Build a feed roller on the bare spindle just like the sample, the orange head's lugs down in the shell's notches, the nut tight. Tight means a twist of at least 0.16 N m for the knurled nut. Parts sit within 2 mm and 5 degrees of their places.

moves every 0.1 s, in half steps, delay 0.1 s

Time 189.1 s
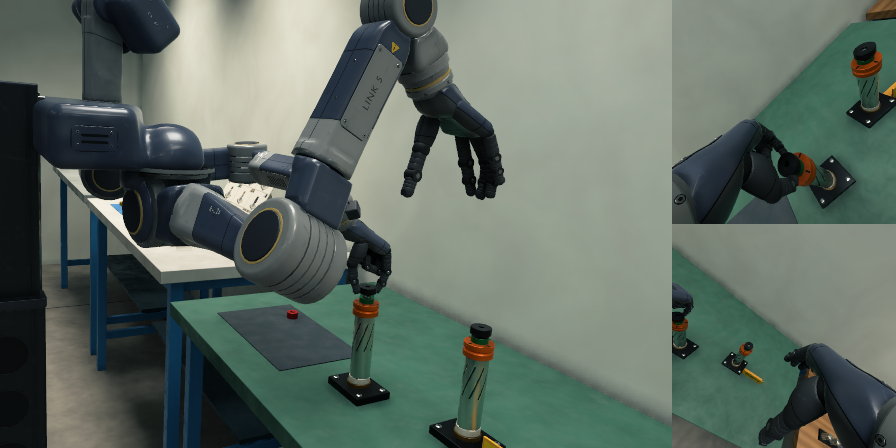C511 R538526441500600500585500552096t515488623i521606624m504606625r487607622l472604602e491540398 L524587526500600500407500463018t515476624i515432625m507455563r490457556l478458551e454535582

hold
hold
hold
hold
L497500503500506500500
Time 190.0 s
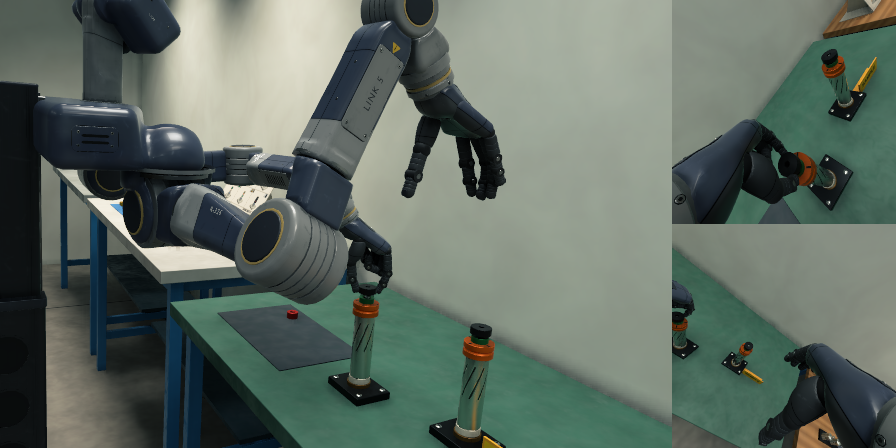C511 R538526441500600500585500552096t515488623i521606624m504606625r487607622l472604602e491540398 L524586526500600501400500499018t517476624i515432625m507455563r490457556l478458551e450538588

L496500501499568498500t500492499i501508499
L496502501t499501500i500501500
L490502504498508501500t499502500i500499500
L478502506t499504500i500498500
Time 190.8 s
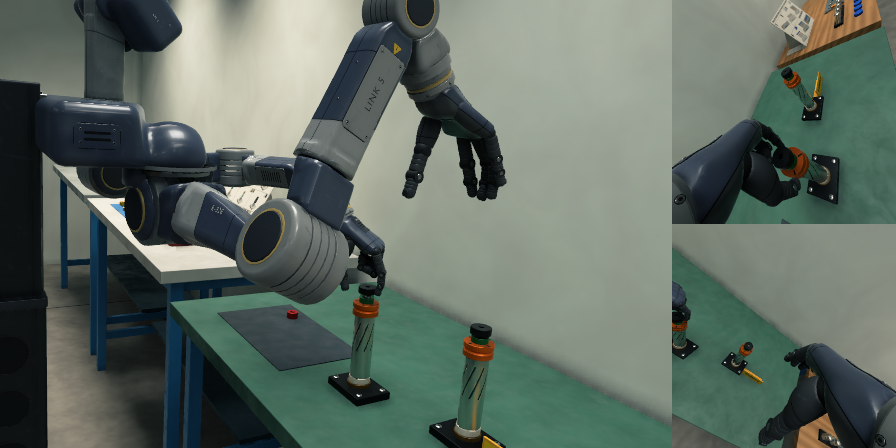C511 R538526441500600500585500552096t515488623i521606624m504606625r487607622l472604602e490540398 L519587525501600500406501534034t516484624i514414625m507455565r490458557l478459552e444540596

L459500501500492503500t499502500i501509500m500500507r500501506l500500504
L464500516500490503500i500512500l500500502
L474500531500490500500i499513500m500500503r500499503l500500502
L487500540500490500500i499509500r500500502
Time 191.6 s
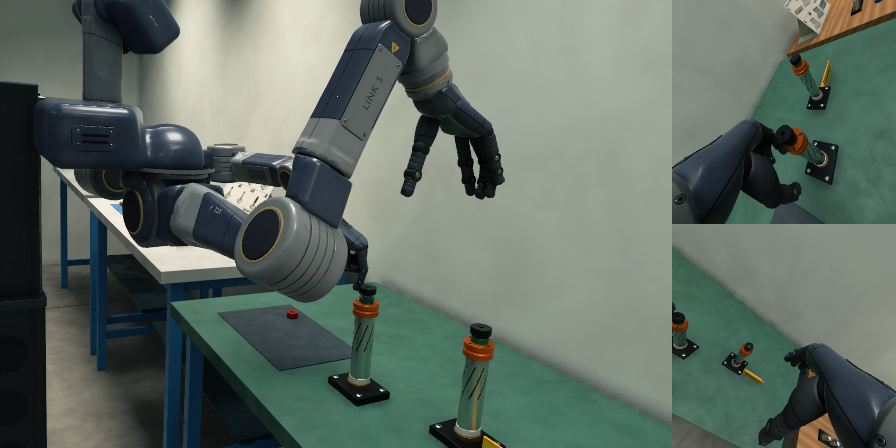C511 R538526441500600500585500552096t515488623i521606624m504606625r487607622l472604602e491540398 L513587532500600500403500522030t515487624i516428625m507457574r490460566l478460559e439539601

L529500491500492500500i499492501l501501501e523492477
L527500479500492500500i499491501
L518498469500492500500i500492500m499500501
L504498459500494500500i501494500
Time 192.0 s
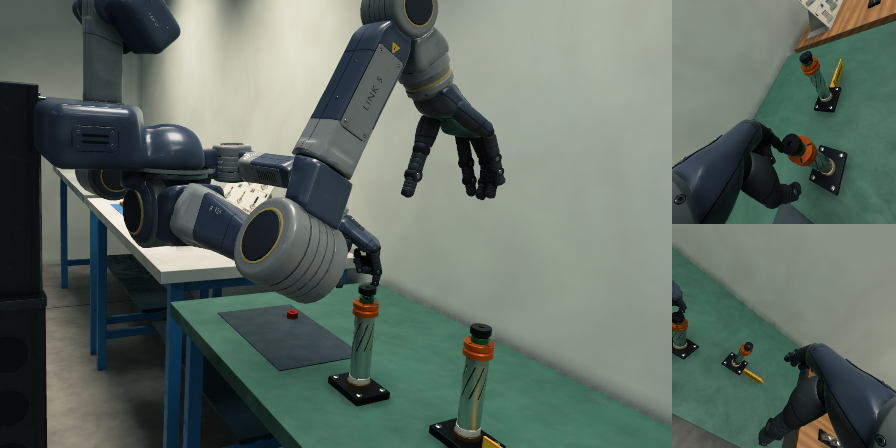C511 R538526441500600500585500552096t515488623i521606624m504606625r487607622l472604602e491540398 L519587531499600500401499515033t515487624i513421625m507457574r490460566l479461560e443538597

L490498458502494499500i502497500
L478498463499492498500
L466498474499492498500i503505500
L461498486500492500500i502508500
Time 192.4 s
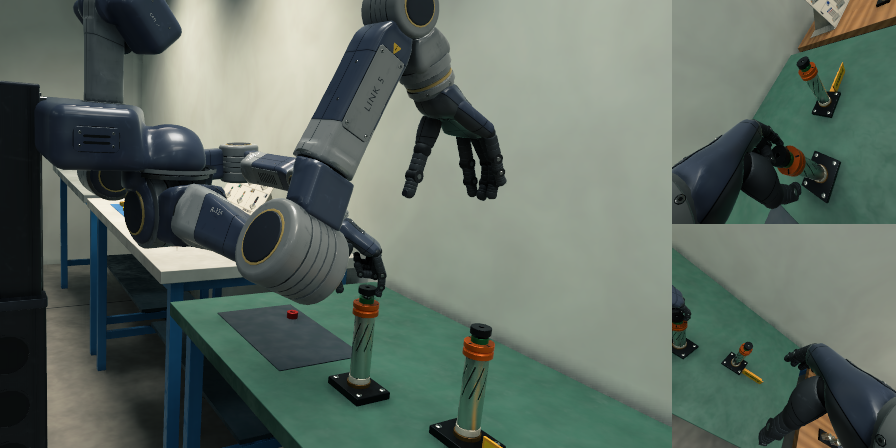C511 R538526440500600500585500552096t515488623i521606624m504606625r487607622l472604602e491540398 L518587523500600500400500509038t515487624i514411625m506457575r490460566l479461560e447537592

L462498502500492500500i501511501
L465498518500492500500i499513500e486488515
L474498531501490502500i499512500
L487500543501488502500i498509499
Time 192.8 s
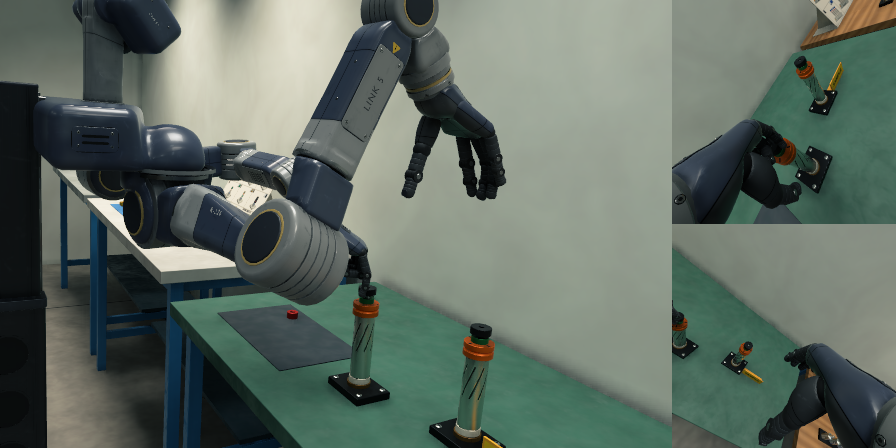C511 R538526440500600500586500552096t515488623i521606624m504606625r487607622l472604602e491540398 L511587522500600500400500505034t515487624i518420626m506457575r490460566l479461560e446536594

L503500540500488500500i498502500
L516502531500490500500i497498500
L524500516500492500500i497495500
L528500502500492500500i498494500
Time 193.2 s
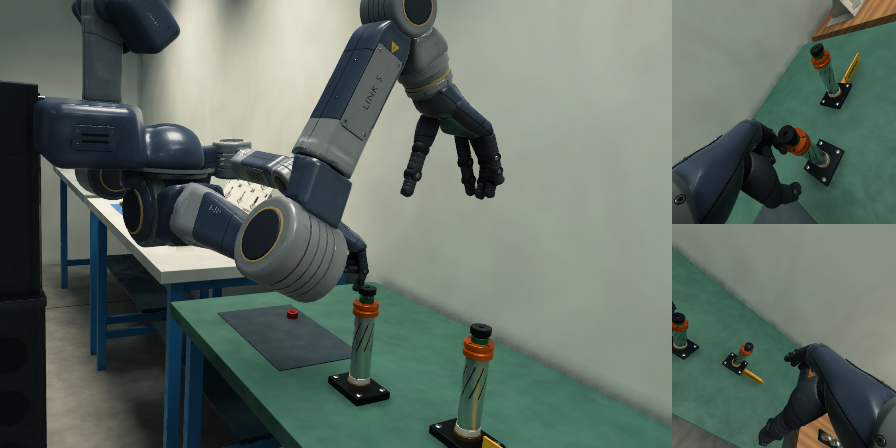C511 R538526441500600500585500552096t515488623i521606624m504606625r487607622l472604602e491540398 L513587531500600500400500497030t515487624i516428625m506457574r490460566l479461560e443535597

L529498488500492500500i499493501
L526498478500492500500i499493501
L516498467500492500500i500494500e526494466
L505500461502492499500i501498500e525490465
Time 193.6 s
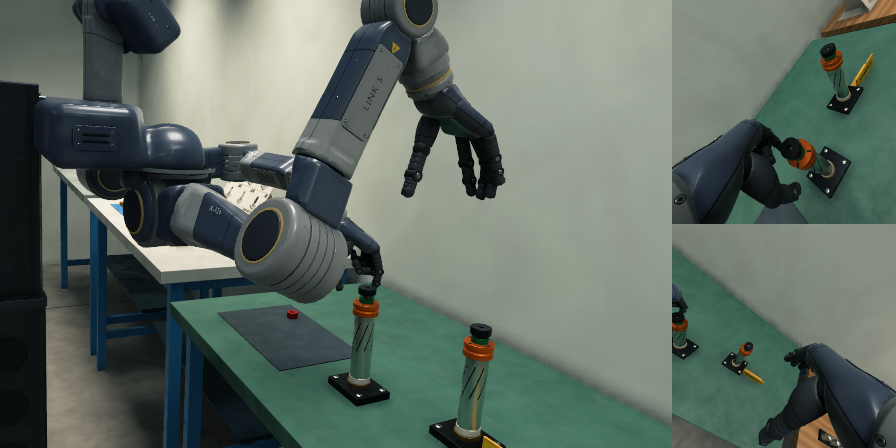C511 R538526441500600500585500552096t515488623i521606624m504606625r487607622l472604602e491540398 L519587528499600500400499491034t515487624i513418626m506457574r490460566l479461560e447536592

L490498461502492499500i502501500
L477498467500492500500i502503500
L466498476500494500500i502507500
L461498489500494500500i502510500
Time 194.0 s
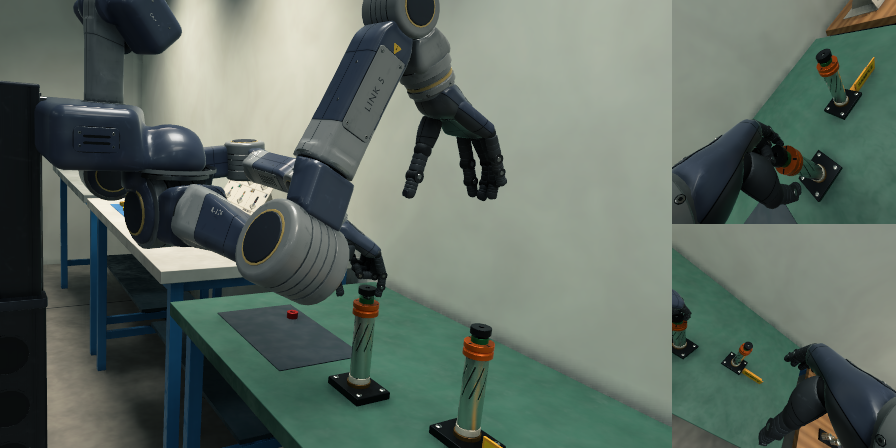C511 R538526440500600500585500552096t515488623i521606624m504606625r487607622l472604602e491540398 L518587521500600500401500484039t515487624i515411625m506457575r490460566l479461560e451534586

L460498503500492500500i500513500
L463500519500490500500i499514500
L474500534500488500500i498510500e488492516
L489500542501488502500i498504500
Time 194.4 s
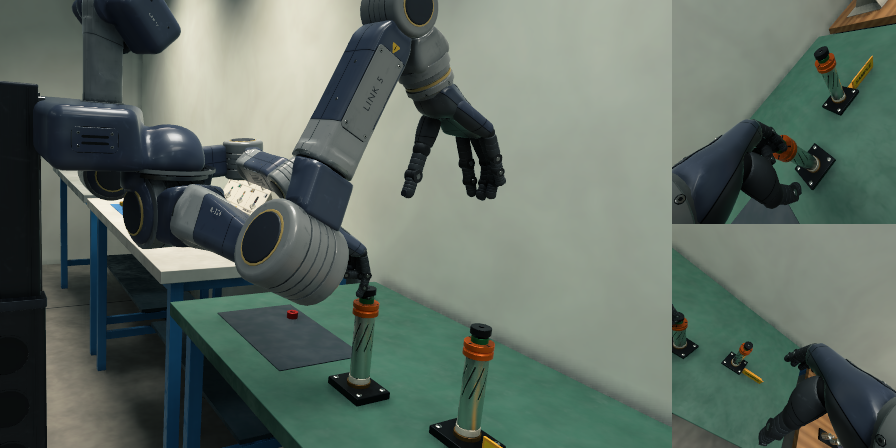C511 R538526440500600500585500552096t515488623i521606624m504606625r487607622l472604602e491540398 L511587521500600500402500480032t515487624i518425625m506457575r490460566l479461560e451534587

L506500537501490502500i498499500
L517500528500492500500i497496500
L524500516500490500500i498493500
L531500505500490500500i498491500
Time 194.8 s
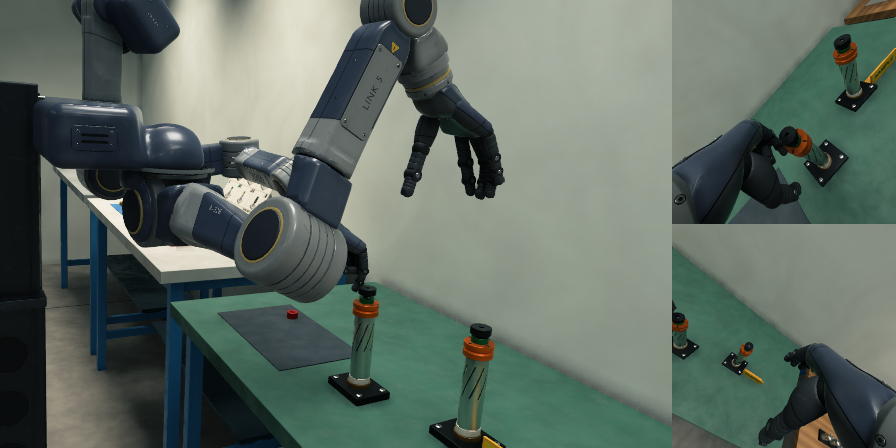C511 R538526441500600500585500552096t515488623i521606624m504606625r487607622l472604602e491540398 L513587528500600500404500473029t515487624i515429625m506457574r490460566l479461560e448533590

L530500489500492500500i499490500
L528500478500494500500i500491500
L527498479499494498500i501494500
L527496492499492498500e513496478
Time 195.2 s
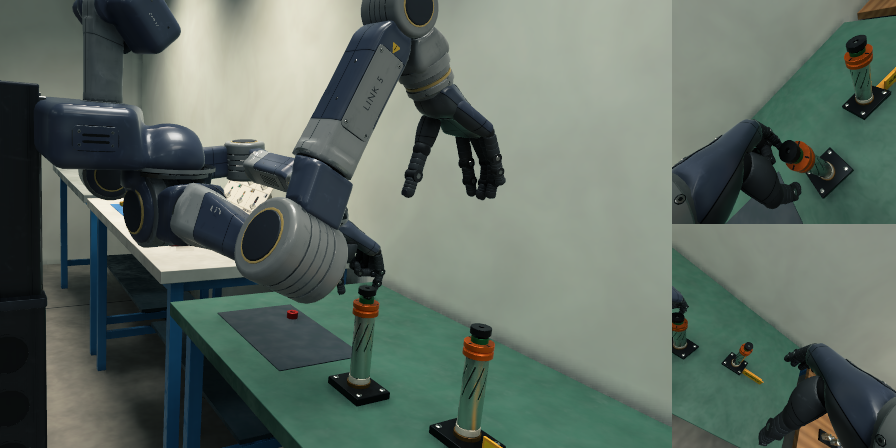C511 R538526441500600500585500552096t515488623i521606624m504606625r487607622l472604602e491540398 L520588526499600500406499467035t515487624i513417625m506457574r490460566l479461560e452534585

L518496503i501501500
L505498506502498499500i501503500
L498500504
hold
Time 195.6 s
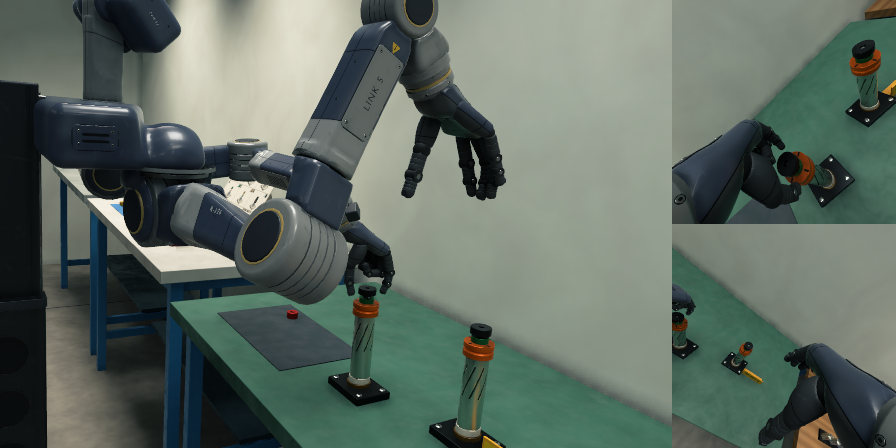C511 R538526441500600500585500552096t515488623i521606624m504606625r487607622l472604602e491540398 L524587526500600500407500463035t515487624i515418625m506457575r490460566l479461560e454534582

hold
L489498496
L478498493
L478498484
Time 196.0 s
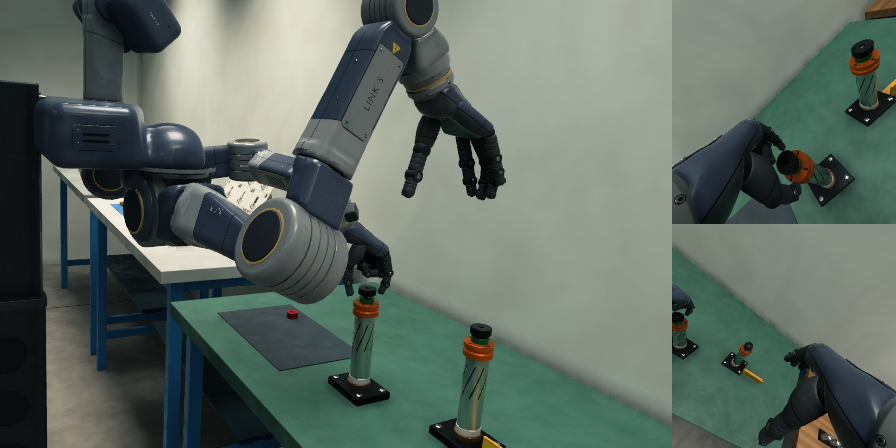C511 R538526441500600500585500552096t515488623i521606624m504606625r487607622l472604602e491540398 L523587525500600500407500464034t515487624i515419625m506457575r490460566l479461560e454534582

L485498473
L485500468i500503500
L478500469i500506501
L469500477i501509501
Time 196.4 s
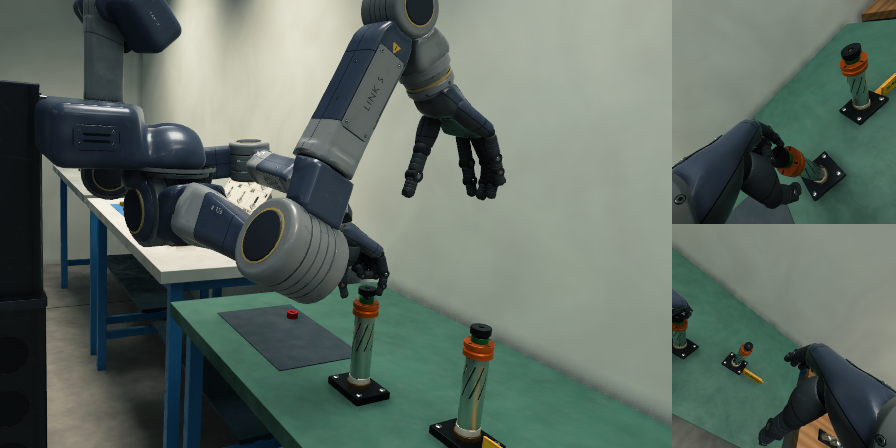C511 R538526441500600500585500552096t515488623i521606624m504606625r487607622l472604602e491540398 L520587521500600500407501463038t515487624i515412625m506457575r490460566l479461560e455534580

L461500489i500512500e498496501
L459500504i500514500e492492512
L463500522i498511499e487494522
L474500534
